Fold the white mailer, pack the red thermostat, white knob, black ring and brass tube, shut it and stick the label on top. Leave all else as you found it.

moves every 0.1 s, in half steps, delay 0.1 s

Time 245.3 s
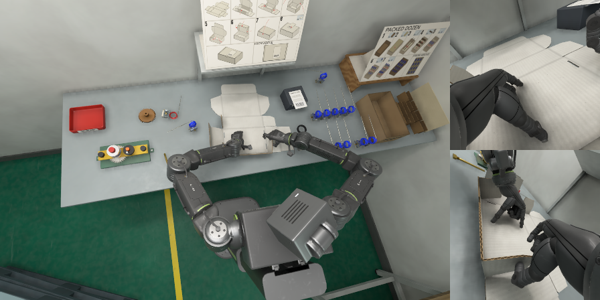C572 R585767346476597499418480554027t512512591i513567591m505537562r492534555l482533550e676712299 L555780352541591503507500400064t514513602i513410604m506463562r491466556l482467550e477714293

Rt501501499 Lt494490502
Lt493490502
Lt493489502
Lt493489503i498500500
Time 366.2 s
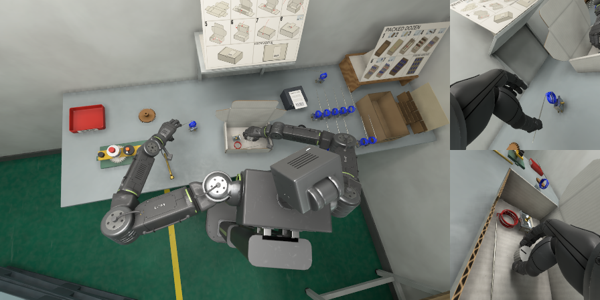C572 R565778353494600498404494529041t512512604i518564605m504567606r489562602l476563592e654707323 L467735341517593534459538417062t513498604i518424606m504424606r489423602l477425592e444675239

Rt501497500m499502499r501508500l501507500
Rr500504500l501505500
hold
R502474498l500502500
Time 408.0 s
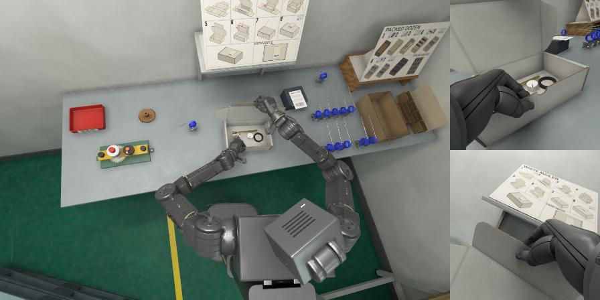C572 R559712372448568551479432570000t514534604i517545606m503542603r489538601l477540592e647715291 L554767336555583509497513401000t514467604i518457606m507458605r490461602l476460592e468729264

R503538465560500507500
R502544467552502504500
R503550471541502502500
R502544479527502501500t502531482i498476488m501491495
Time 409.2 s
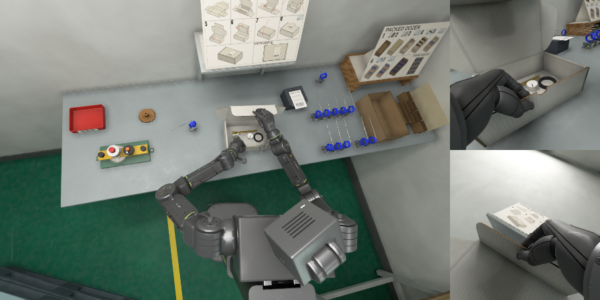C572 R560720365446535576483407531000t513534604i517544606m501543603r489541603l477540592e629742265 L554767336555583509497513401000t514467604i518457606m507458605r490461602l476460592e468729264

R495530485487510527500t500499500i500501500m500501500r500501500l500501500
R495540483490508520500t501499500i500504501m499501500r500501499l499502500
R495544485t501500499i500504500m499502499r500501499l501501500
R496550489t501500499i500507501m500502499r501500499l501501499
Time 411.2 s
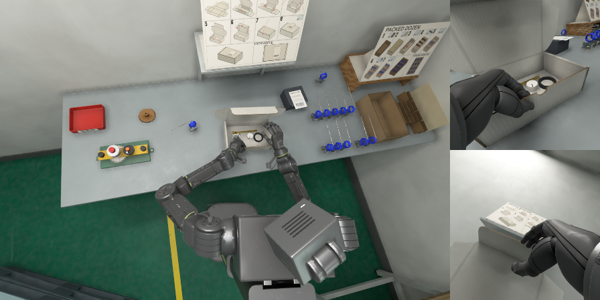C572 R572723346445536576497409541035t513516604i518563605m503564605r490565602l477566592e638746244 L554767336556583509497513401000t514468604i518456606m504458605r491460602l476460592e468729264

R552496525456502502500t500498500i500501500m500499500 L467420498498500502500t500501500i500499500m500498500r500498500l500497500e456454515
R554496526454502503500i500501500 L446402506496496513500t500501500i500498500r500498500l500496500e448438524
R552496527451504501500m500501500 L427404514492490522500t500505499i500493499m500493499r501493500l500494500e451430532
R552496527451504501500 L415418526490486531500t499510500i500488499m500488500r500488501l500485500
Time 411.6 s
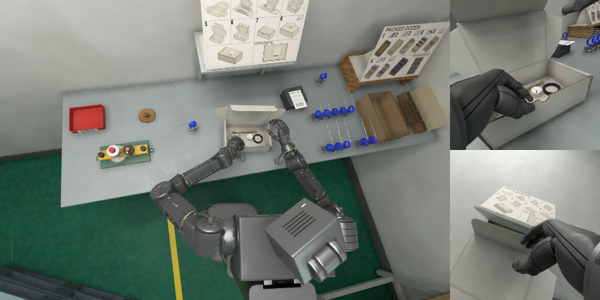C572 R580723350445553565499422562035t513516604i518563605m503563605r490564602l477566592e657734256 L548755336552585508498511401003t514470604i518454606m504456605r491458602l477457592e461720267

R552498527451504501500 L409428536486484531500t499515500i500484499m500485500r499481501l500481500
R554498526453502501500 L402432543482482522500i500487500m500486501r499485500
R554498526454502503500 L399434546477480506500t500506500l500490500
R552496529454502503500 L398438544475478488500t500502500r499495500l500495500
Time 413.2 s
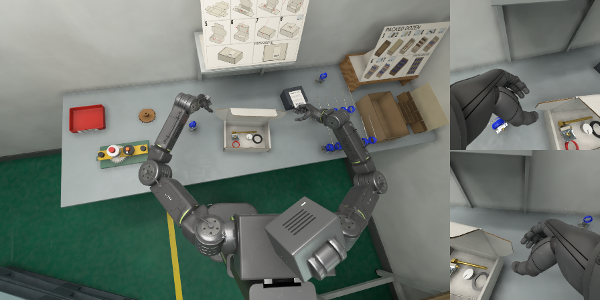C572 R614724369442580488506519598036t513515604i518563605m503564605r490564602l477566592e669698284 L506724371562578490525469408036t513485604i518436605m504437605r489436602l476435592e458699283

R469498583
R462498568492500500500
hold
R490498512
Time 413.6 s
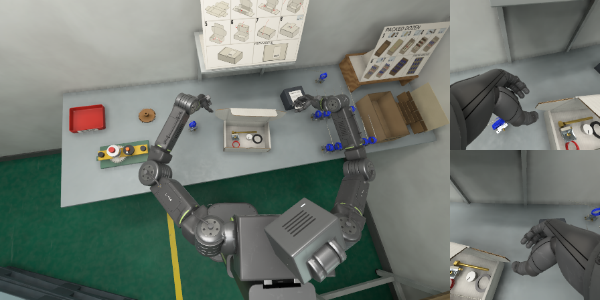C572 R611724380441577478506531595036t513515604i518563605m503564605r490564602l477566592e657696296 L506724371562578491525469408036t513485604i518436605m504437605r489436602l476435592e458699283

hold
hold
hold
R496504476500508500500e519504484 L505504503500508500500
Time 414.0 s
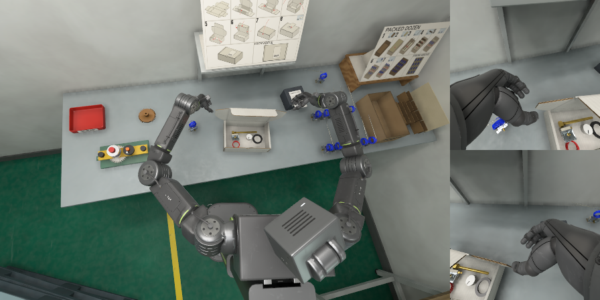C572 R611724381441578479506531595036t513515604i518563605m503564605r490564602l477566592e657696296 L506724371562578491525470408036t513485604i518436605m504437605r489436602l476435592e458699283

R490510457500514500500e537510469 L510510508500514500500
R477520455500514500500 L524520508
R465530468 L537528503e521508516
R454536484 L547536501
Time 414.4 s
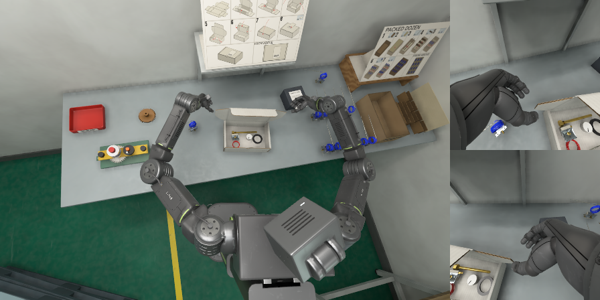C572 R608726376440578483512530594036t513515604i518563605m503564605r490564602l477566592e662698292 L509726372561578487519469407036t513485604i518436605m504437605r489436602l476435592e461700285

R450536493 L547538501500502500500
R458530496 L539532501
R471522495 L528522499
R483512495 L518510497
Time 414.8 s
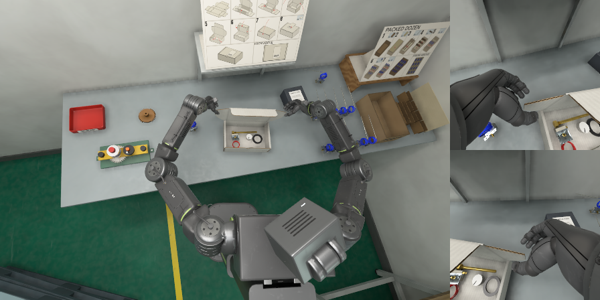C572 R601732375440578483513531594036t513515604i518563605m503564605r490564602l477566592e659701293 L516732373561578486518469407036t513485604i518436605m504437605r489436602l476435592e464702287

hold
hold
hold
L500500498
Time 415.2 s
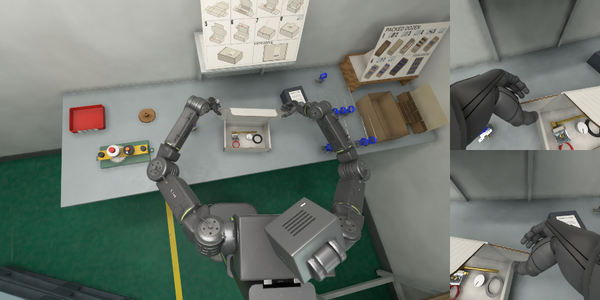C572 R599733375440578483513531594036t513515604i518563605m503564605r490564602l477566592e658701293 L517733372561578486518469407036t513485604i518436605m504437605r489436602l476435592e464702287

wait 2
Rt500503500i500497500m500497500r500498500l500497500 Lt500497500i499503500m500503500r500503500l501503500
Rt500505500i500495500m500495500r500495500l500495500 Lt500495500i499505500m500505500r500505500l501505500
Rl500495500 Li500505500m500505500r500505500
Rt500504500i500495500m500495500r500495500l500495500 Lt500496500i500505500m499505500r500505500l500505500
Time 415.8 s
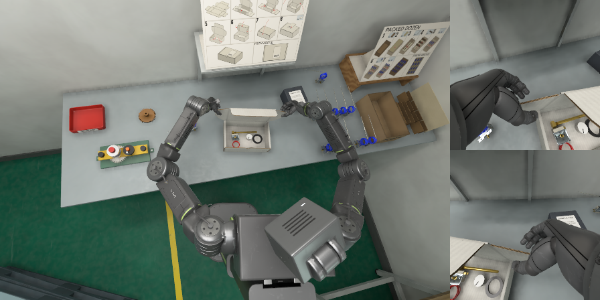C572 R599733375440578483513531594029t513518604i518560605m503561605r490561602l477563592e658701293 L517733372561578486518469407029t513482604i517440605m504440605r489439602l477438592e464702287

Rt500504500i500495500m500495500r500496500l500495500 Lt500496500i500505500m499505500r500505500l500505500
Rt500504500i500495500m500495500r500496500l500495500 Li500505500m500505500r500505500l500505500
Rt500504500i500495500m500495500r500496500l500495500 Lt499496500i500505500m500506500r500505500l500505500
Rt500504500i500495500m500495500r500496500l500495500 Lt499496500i500505500m500506500r500505500l500505500
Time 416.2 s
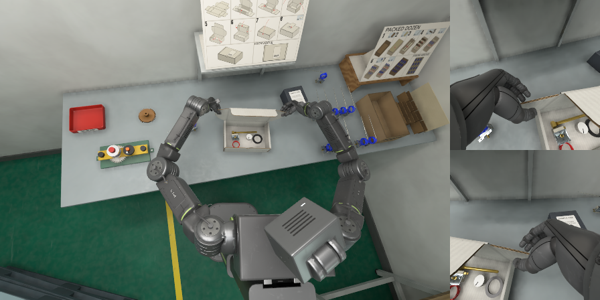C572 R599733375440578483513531594019t513523604i518554605m503555605r490556602l477557592e658701293 L517733372561578486518469407019t513478604i518446605m503446605r489445602l477444592e464702287

Rt500504500i500495500m500495500r500496500l500495500 Lt500496500i500505500m500506500r500505500l500505500
Rt500504500i500495500m500495500r500496500l500495500 Lt500496500i500505500m500506500r500505500l500505500
Rt499504500i500495500m500495500r500496500l500495500 Lt500496500i500505500m500506500r500506500l500505500
Rt499505500i500495500m500495500r500495500l500495500 Lt500495500i500506500m500506500r500501500l500505500
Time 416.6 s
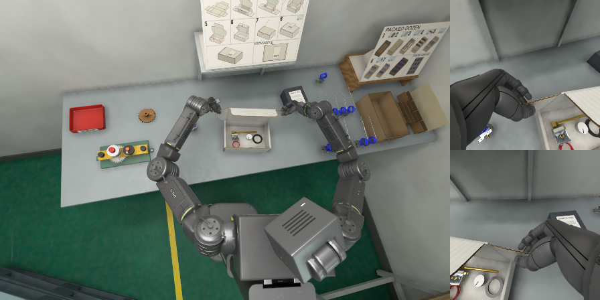C572 R599733375440578483513531594009t513527605i518548605m503549605r490551602l477550592e658701293 L517733372561578486518469407008t513473604i518451606m503453606r489451603l477450592e464702287

Rt500505500i500494500m500495500r500495500l500495500 Lt500500499i500506500l500505500
Rt500502500i500498500m500499500r500499500l500494500 Lt501495499i500502499m500502499r500502499l500506500
Rt501509497i500497498m500499499r500498499 Lt501488496i500504497m501503497
Rt502515494i499494497m500497498r500497499 Lt502481494i499507496m501505497
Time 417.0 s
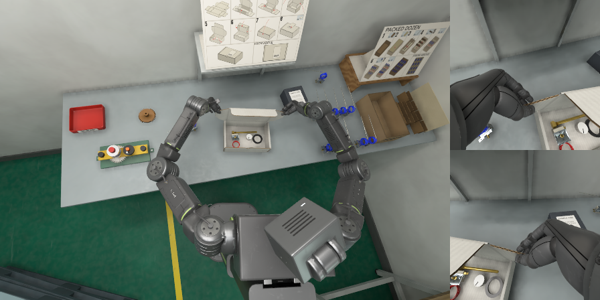C572 R599733375440578483513531594003t512529605i518543606m503546606r489549603l477544592e658701293 L517733372561578486518469407003t512472604i518457606m503456606r489452602l476457592e464702287

Rt502518492i499494496m500495497 Lt502482493m501506496r501503499
Rt502517493 Li499505498m500508497l500502500
Rt502518493i500491496m501493497r501497499l500498500 Lt502484494i500506497m500508496r501504499
hold
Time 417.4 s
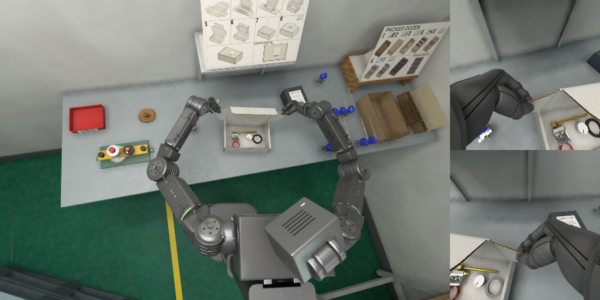C572 R599733375440578483513531594000t512531604i517542605m503546605r489548602l477542592e658701293 L517733372561578486518470406000t513469604i517458604m503455606r490453602l476459592e464702287

R501498496500502500500l500498500 L499500494502496500500
R501498485504514501500 L499500486506486497500
R501500473508528500500 L501500473511472496500
R498502458515546501500 L506502458519452492500
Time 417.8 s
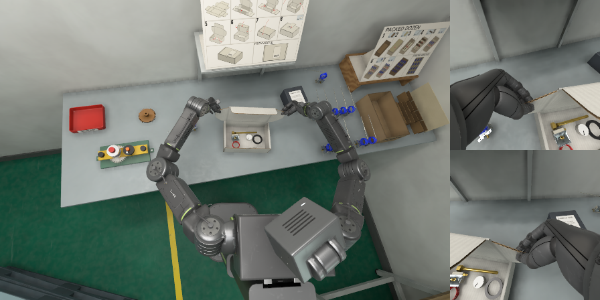C572 R599733374439578486516529594000t513531604i520541605m504545605r490548602l477540592e660702291 L517733372562578490522471407000t513469604i518459604m503456606r490453602l476460592e462703284

R492502447519560503500 L512506445529438490500i499505498
R482504440526568507500 L521508441538430485500
R473506442531570510500 L532508441543428482500
R463508446533566514500 L540510445548432477500
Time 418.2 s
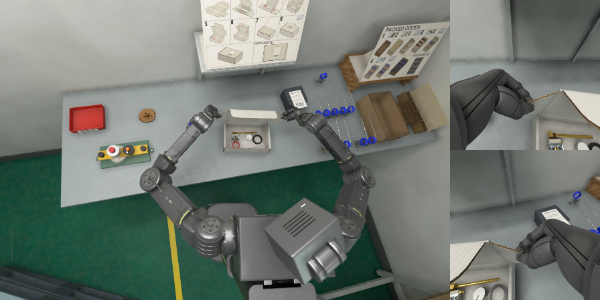C572 R599734367439578516546519586000t512531604i520541605m504545605r490548602l477540592e665707283 L519734365563574524551484416000t513469604i517459604m503456605r490454602l476460592e457711273

R454510452536560516500 L548512452552438476500
R449510459538552517500t502517494i497490495 L552514462556448473500
R444512464538542517500e448572481 L551514468556458475500t500485494i500508496m500505498e573598447
R446510474534530516500m500497499 L550512476549470478500
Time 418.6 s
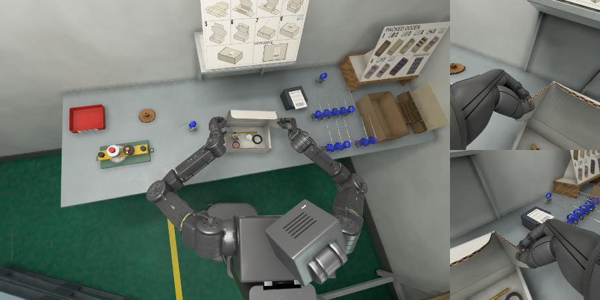C572 R593735361444566550572508569000t515532604i520544606m504542604r490545602l477540592e659719278 L525735358556553563576498435000t515469604i517456605m503458604r490456601l476460592e466727263

R450508481527520513500 L550512482539482482500t497485494i500510496m501504499
R457506486518510509500t497517493m500499499 L545510489526492489500i499509497
R463506487 L539508491515498493500t493485494m501506498
R472512481t493516493m500496498 L530510486
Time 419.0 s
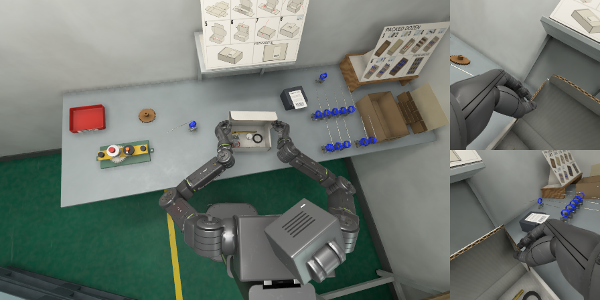C572 R587736358449555566580503560003t519532605i521550607m504545605r490545601l477540592e653725277 L531736356551534579583503445005t519470604i517451607m503453606r490456601l476460592e474735259

R481518473e490518481 L520518478t496483493i500515494
R486526468500492500500e496524468 L515526471500508498500
R489532463500488500500e505522462 L512534465500510498500
R493540463500484500500t492515494i495478492m500497499 L507540464500516500500
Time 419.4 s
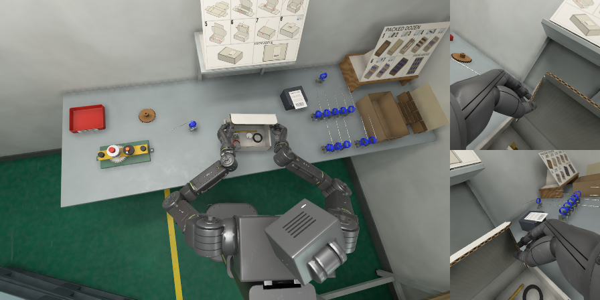C572 R585738354449553567580503559004t518532604i521553608m503544605r490545601l477540592e653729273 L533738352551532580584504445007t518470604i518448607m502453607r490456601l476460592e474737255

R499544464498480500500 L503544465500520500500
R504548469498478500500 L498546468498522500500
R510550469498478502500t493516494i503482494m501497499 L496548468498522500500
R513552471498478502500 L494550471498522500500
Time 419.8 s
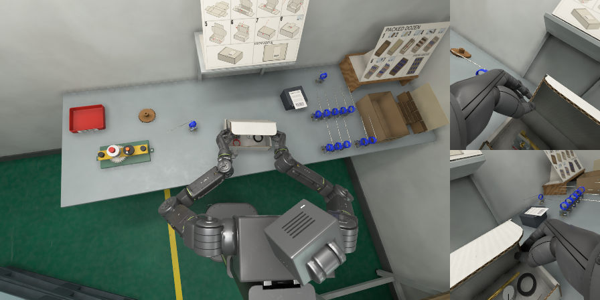C572 R586745349443553562575503566003t515531605i513550607m503544605r490545601l477540592e658729266 L532745347557532576579504439005t515469604i519449607m502454607r490456601l476460592e469736249

R512552475498478500500t493516493 L496550476496522501500e479494465
R507550482498478500500 L496550480494522501500e489500465
R503546485496478499500t492517493i500481493m500499500 L495546485494522503500e496504468
R500532490 L498532490e498502480
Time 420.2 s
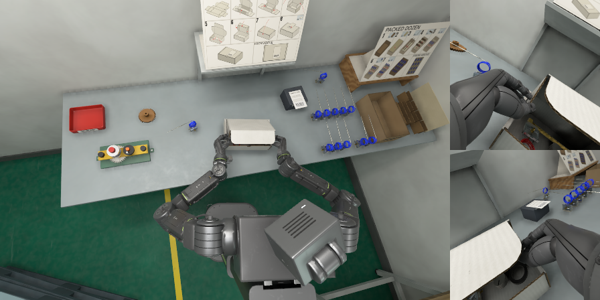C572 R588753345437553556568504573004t515530605i517551608m504542604r490545601l477540592e663727262 L531753343564533569572504431006t515471604i519450607m502454606r490456601l476460592e467736243

Rt494517493m500497498 Le500500490
Rt504511496i498491497
Rt505508497i498497499m500494498l499505500
Rt505509497i499497499m500494498
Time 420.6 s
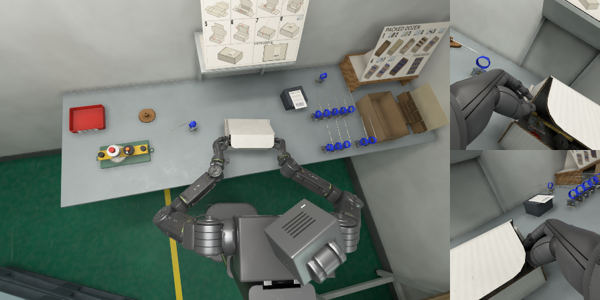C572 R588756344434555552564505577000t510538602i518538604m504544605r490545601l479539591e664726262 L530756342567534566569503428005t515471605i519451606m502455606r490456601l476460592e467736242

Rt505511496i499495498m500493498
Rt505513495i499495498m500493497
Rt505513495m501493497
Ri500494497
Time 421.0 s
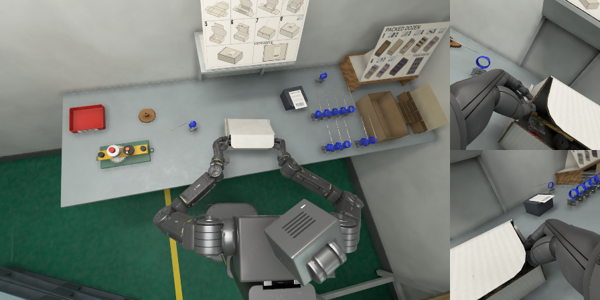C572 R588756344434555551564505577000t509539602i517538604m502543606r490545601l479542590e664726262 L530756342567534566569503428005t515471605i519451606m502455606r490456601l476460592e467736242

Rt504504499i501500500m501496498r500501500 L500498498500500500500
Rt503499500i501502501m500497499
Rt502498500i500503501m500498499
Rt502499500m500498499r500501501 L502500498
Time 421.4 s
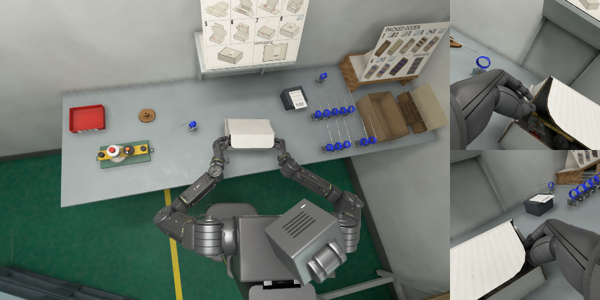C572 R588756344434555551564505577000t510538603i518539604m503544606r490546601l480542591e664726262 L530756342567534566569503428005t515472605i519452606m502456606r490456601l476460592e468736242

Rt502501500 L500500498500500500500i498512495
R500500498i501502501m500498499
Rr500499500
hold
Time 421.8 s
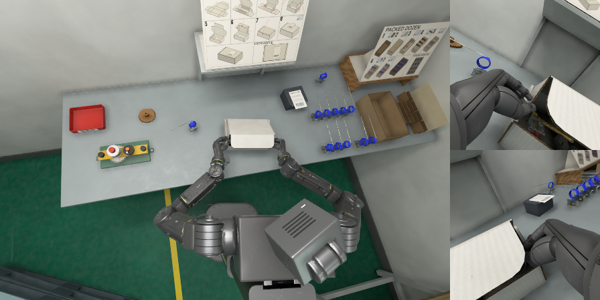C572 R588756344434555551564505577000t510537603i518539604m503544606r490547602l480542591e664726261 L530756342566534567570504429005t515472605i518453606m502456606r490456601l476460592e468736241

Rt501499500i501502501 Lt500486495i500508497m501504498
Rt501491501i502509502m500506500r499507501l496506502 Lt500496499i500502500m500501500
Rt501478501i502523503m499519500r499514501l496518503 Lt499501500i500499500m500499500r500499500l500499500
Rt501472501i502531502m500526500r500523500l496526502 Lt499501500i500498500m500498500r500498500l500498500
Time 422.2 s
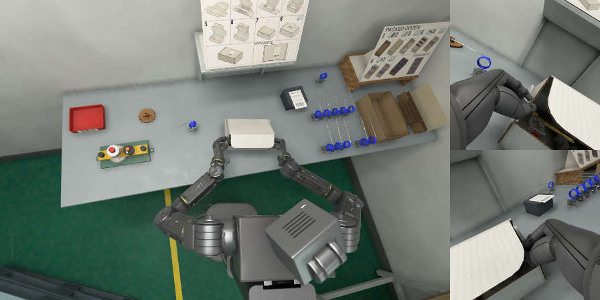C572 R588756344434555551564505577000t510533603i519543606m503546606r490550603l480544591e664726261 L530756342566534567570504429005t516472605i518453606m503456606r490456601l476460592e468736241

Rt501478500i500527499l497523501 Lt499502500i500497500m500497500r500497500l500497500
Ri500520496m501511499r500513499 Lt499502500i500497500m500497500r500497500l500497500
Ri498514494l501507498 Lt499506500i500494500m500492500r500493500l499492500
Ri497506496 Lt499510499i500490499m500487499r500491500l499483500
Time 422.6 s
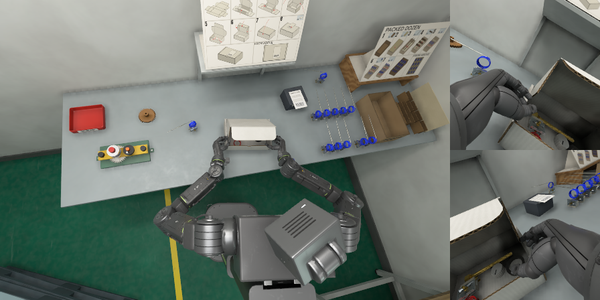C572 R588756344434555551564505577050t511508604i520573606m503570606r490570602l477569593e664727261 L530756342567534566570503428011t515475605i518449606m503453606r490453601l477457592e468736242

Ri498498500 Lt498513499i500486499m500487499r500488501l500479500
Rt501501501i499493502l500501500 Lt499515500i500484500m501485500r500485501l501479500
Lt499510500m501487500r500488501l501487500
Lr500489500l501494500
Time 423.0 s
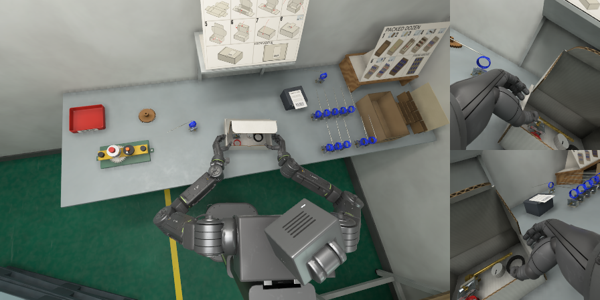C572 R588756344434555551564505577052t512508604i518573605m503571605r489571602l477573592e664727261 L530756342567534566569503428043t513490605i518433605m503436605r490437602l476433592e468736241

Lt500501500m500496500l501496499
hold
hold
R503498495 L499500494500502500500l500499500
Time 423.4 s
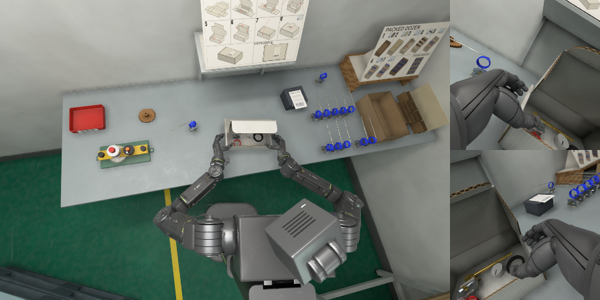C572 R588756344434555551564505577050t512508605i518571605m503571605r489571602l477573592e664727261 L530756342567534566569503428050t513492605i518429606m503429605r490429602l477428591e468736241

R511498492 L494500491498504500500
R524496487 L481498485e484492483
R539494482 L464494480e480488467
R560488482 L443488476500502500500e471482457
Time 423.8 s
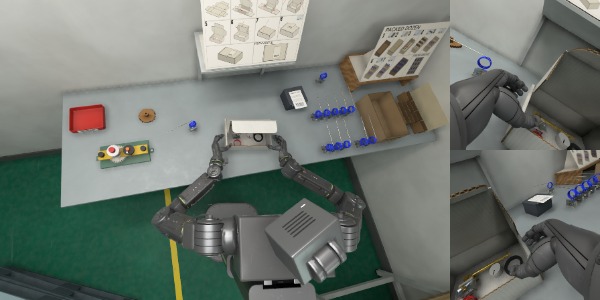C572 R591756343434555551564505577050t512508605i518571605m503571605r489571602l477573592e666725260 L528756341568535565568503427050t513492605i518429606m503429605r490429602l477427592e465735239

R576478483 L424480476e462472452
R591464487 L410466478e448458453
R591454489 L409456481e449454457
R566464492 L434464486e463466468
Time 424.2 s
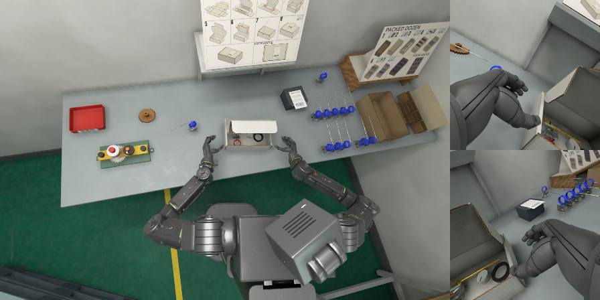C572 R604751340434555551564505577050t512508605i518571605m503571605r489571602l477573592e677714255 L514751337568535564568503426050t513492605i518429606m503429605r490429602l477427592e458729231

R536480495 L466478492
hold
hold
hold
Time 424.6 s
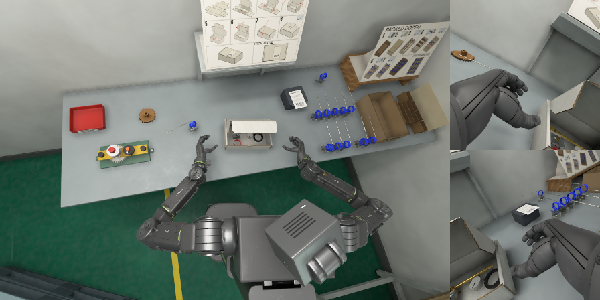C572 R609749340434555551564505577050t512508605i518571605m503571605r489571602l477573592e680710253 L510749337568535564568503426050t513492605i518429606m503429605r490429602l477427592e455726229

R499496504502498500500t500498500i500501500m500501500r500501500l500501500 L500500502500504502500
R491486538501492496500t500493500i500507500m500507500r500507500l500504499 L508506521500522510500
R482476579500486490500t500488500i500512500m500512500r500511500l500508498 L515514546499544518500
R474468609499482486500r500510500 L521518567499560525500
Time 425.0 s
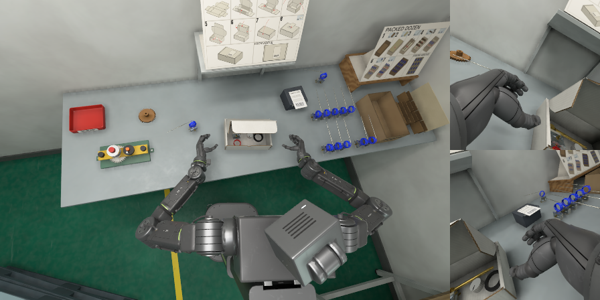C572 R608748343433555550562504579058t512504605i518575606m503575606r489575602l477576591e680710254 L511749338571537560563505422050t513492605i518429606m503429605r490429602l477427592e454726231

R471464624501482484500l500505498e461494595 L519520576497566529500
R469462628501480482500l499503499 L517518578497568529500
R469458626501480482500 L516516574500568531500
R464452621500476480500 L514514575500568531500
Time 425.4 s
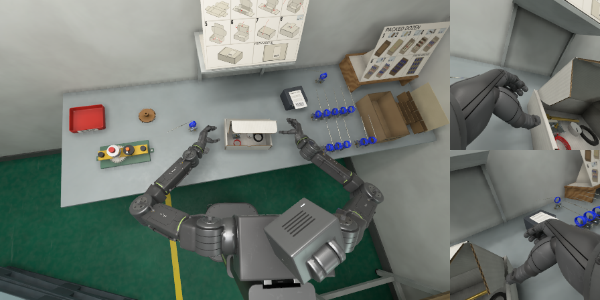C572 R603742366434563541552498585074t512496605i518583605m503583605r489583602l477583589e672709273 L517754351582550526524512404050t513492605i518429606m503429605r490429602l477427592e449712257

R454446613502474477500 L514514575500568533500e537412654
R440438601501468473500 L515514577498568533500
R426432583502464469500 L519516578499568535500
R412430553502464469500e435432586 L522516573498566533500
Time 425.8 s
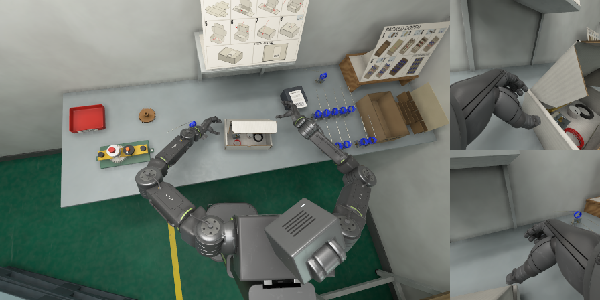C572 R595734383437572530536492593074t512496605i518583605m503583605r489583602l476583589e662701290 L520758363577563495483513402050t513492605i518429606m503429605r490429602l477427592e457700281

R406432520502466469500 L523516569498564531500
R403440482501470473500 L520508549499548525500
R403450449500474478500
R402458425501478482500
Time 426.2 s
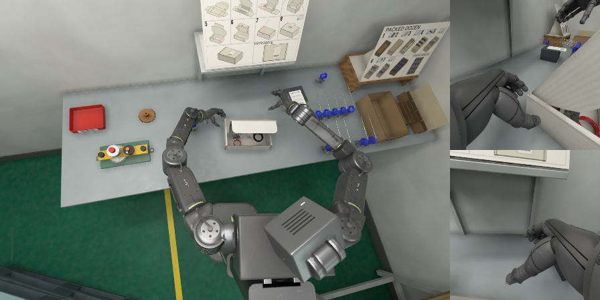C572 R579724384445581520517487598074t512496605i518583605m503583605r489583602l476583589e654693299 L523761372563573473454507412050t513492605i518429606m503429605r490429602l477427592e478700297

R402462411501480484500e472482522
R403466407501482485500e470482522
R403468409499482486500
R405470410499482486500
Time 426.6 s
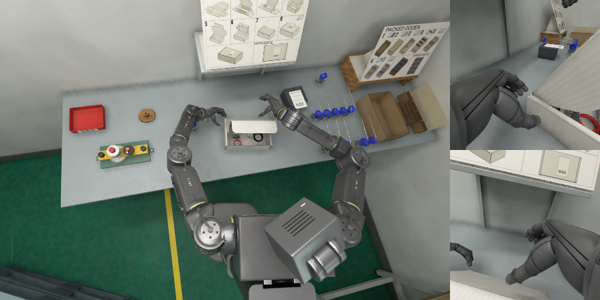C572 R563719369451586515505486599074t512496605i518583605m503583605r489583602l476583589e650690302 L523761372562574473453507412050t513492605i518429606m503429605r490429602l477427592e479699297

R405470410499482486500
R427476428500486488500
R457484455
hold
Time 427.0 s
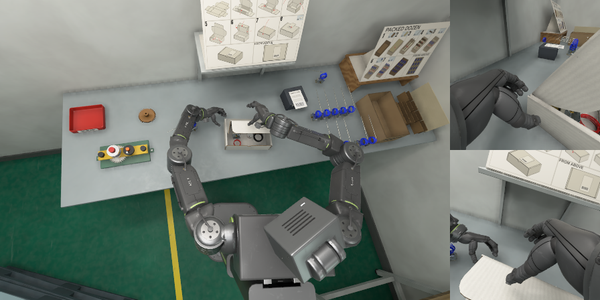C572 R550715358456589511496486599074t512496605i518583605m503583605r489583602l476583589e643689306 L523761372562574473453507412050t513492605i518429606m503429605r490429602l477427592e479699297

hold
hold
hold
hold
